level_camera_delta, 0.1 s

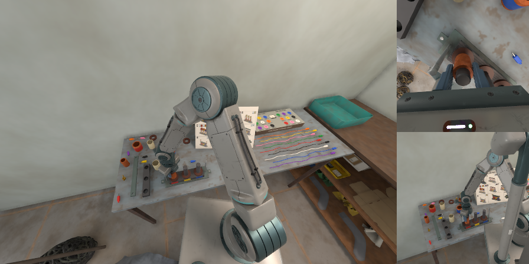R -147 712 321, 0 100 0, 53 0 85, 36. Base. Head 6 49. Camera 810, 0 75 66, 100 0 0

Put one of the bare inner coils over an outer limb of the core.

R500508500500500500490 B500500500 E501500
